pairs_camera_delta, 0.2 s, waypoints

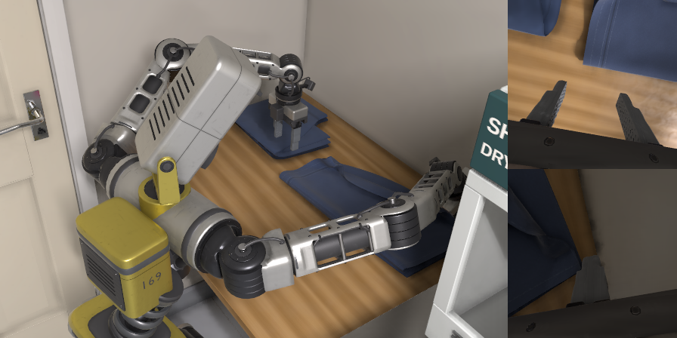R 548 94 1567, 55 38 74, 63 -77 -6, 0. L 86 -80 1670, -1 80 60, 55 51 -67, 65. Base. Camera 1900, 1 -80 -60

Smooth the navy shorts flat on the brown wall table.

R: position x=-2 y=+19 z=+5 rotation rx=-0.8 ry=-0.9 rz=+1.2 | L: position x=-2 y=+1 z=-1 | base forward=+0 left=+0 turn_left=+0.0
